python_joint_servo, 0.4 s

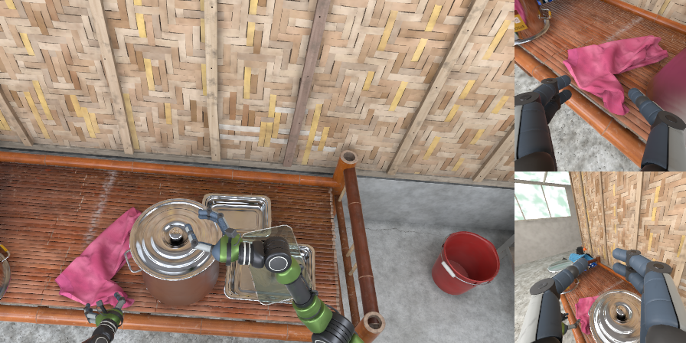R joints -59 109 36 41 -60 66, 450 495 694, 59 81 4, 81 -59 0, 35, tips 0 -27 146, 12 26 147, -12 26 146. L joints 77 52 83 71 -107 66, 402 840 156, 69 46 -56, 56 -83 0, 83, tips 0 50 146, 12 -50 147, -12 -50 147. Torso joints 10. Camera -176 384 1783, 60 -3 -80, 4 -100 7
right.servo_j([-1.032, 1.902, 0.622, 0.719, -1.041, 1.155])
right.gripper.move(0.035)
right.move_thumb(0.000, -0.027, 0.146)
right.move_index(0.012, 0.026, 0.147)
right.move_middle(-0.012, 0.026, 0.146)
left.servo_j([1.351, 0.905, 1.448, 1.236, -1.867, 1.147])
left.gripper.move(0.083)
left.move_thumb(0.000, 0.050, 0.146)
left.move_index(0.012, -0.050, 0.147)
left.move_middle(-0.012, -0.050, 0.147)
torso.move(0.010)

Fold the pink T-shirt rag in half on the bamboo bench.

right.move_thumb(0.000, -0.026, 0.146)
right.move_index(0.012, 0.027, 0.147)
right.move_middle(-0.012, 0.026, 0.147)
left.servo_j([1.327, 0.891, 1.459, 1.193, -1.847, 1.172])
left.gripper.move(0.071)
left.move_thumb(0.000, 0.044, 0.146)
left.move_index(0.012, -0.044, 0.147)
left.move_middle(-0.012, -0.044, 0.147)
